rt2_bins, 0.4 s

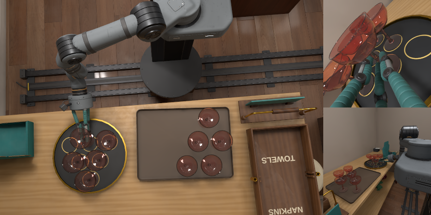R 505 -450 920, 95 1 -32, 2 -100 0, 16. Base. Camera 617 -128 2253, -17 2 -99, 8 100 1

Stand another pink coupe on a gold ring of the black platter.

0 132 130 123 127 128 127 255 128 128 128
